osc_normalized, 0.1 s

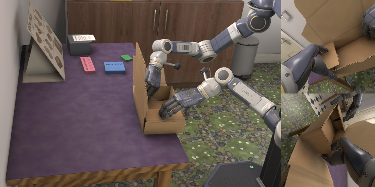R 605 -99 27, 47 0 -88, 6 100 3, 0, tips 15 39 124, 23 51 126, 5 51 124, -12 48 122, -27 48 109. L 539 113 74, 28 -7 -96, -96 -6 -28, 96, tips 15 8 124, 21 -102 125, 5 -105 124, -12 -102 121, -28 -101 104. Base. Camera 968 1250 876, -21 -83 -51, -98 21 7

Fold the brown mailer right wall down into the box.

[-0.004, 0.000, -0.006, 0.000, 0.000, 0.000, 1.00, 0.000, 0.000, 0.000, 0.000, 0.000, 0.000, 0.000, 0.000, 0.000, 0.000, 0.000, 0.000, 0.000, 0.000, 0.000, 0.000, 0.000, 0.000, 0.000, 0.000, 0.000, -0.68, 0.000, 0.000, 0.000, 0.000, 0.000, 0.000, 0.000, 0.000, 0.000, 0.000, 0.000, 0.000, 0.000, 0.000, 0.000, 0.000, 0.000, 0.000]
